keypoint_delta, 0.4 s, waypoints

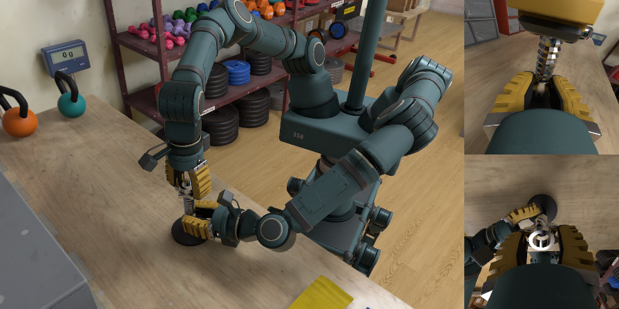R -88 506 581, 0 100 0, -79 0 61, 47. L -84 595 577, -90 18 40, 41 0 91, 21. Camera 647, 0 59 81, 100 -1 0

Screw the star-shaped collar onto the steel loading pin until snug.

R499504500492499506508499494 L500500500494500487506500513
